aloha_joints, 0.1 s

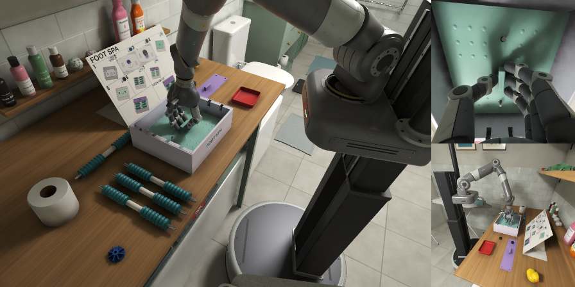R joints -27 58 -43 113 60 43 -57, 549 -80 74, 5 -1 -100, 95 -31 5, 14, tips 0 -22 176, 30 11 179, 0 15 178, -30 13 178. Torso joints 921. Base. Camera 317 683 731, 10 -71 -69, -98 -19 6
[-0.473, 1.015, -0.753, 1.975, 1.041, 0.749, -0.988, 0.09, 0.000, -0.022, 0.176, 0.030, 0.011, 0.179, 0.000, 0.015, 0.178, -0.030, 0.013, 0.178, 0.921, 0.000, 0.000, 0.000]

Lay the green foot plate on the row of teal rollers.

[-0.473, 1.015, -0.752, 1.975, 1.041, 0.749, -0.988, 0.00, 0.000, -0.012, 0.172, 0.030, 0.007, 0.177, 0.000, 0.010, 0.177, -0.030, 0.009, 0.176, 0.921, 0.000, 0.000, 0.000]
